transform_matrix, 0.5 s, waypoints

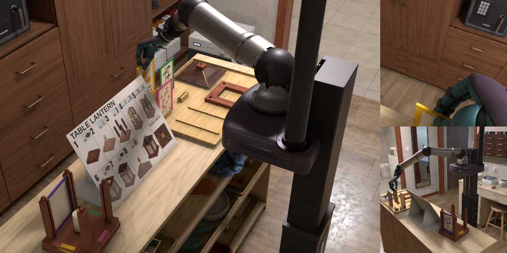R 687 -276 1084, 2 40 -91, 100 -2 1, 0, tips 16 40 125, 24 54 125, 8 53 125, -10 43 56, -22 41 51. Base. Camera -347 1221 2148, 39 -70 -60, -88 -48 0
matrix: 0.011 1.000 0.019 0.687 0.914 -0.018 0.405 -0.276 0.405 0.013 -0.914 1.084; gripper: 0.000; thumb: 0.016 0.040 0.125; index: 0.024 0.054 0.125; middle: 0.008 0.053 0.125; ring: -0.010 0.043 0.056; little: -0.022 0.041 0.051
base: 0.000 0.000 0.000

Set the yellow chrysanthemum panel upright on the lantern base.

matrix: 0.201 0.936 0.290 0.662 0.878 -0.303 0.370 -0.180 0.435 0.180 -0.882 1.268; thumb: 0.017 0.059 0.117; index: 0.022 0.047 0.122; middle: 0.006 0.043 0.120; ring: -0.011 0.042 0.057; little: -0.021 0.041 0.052
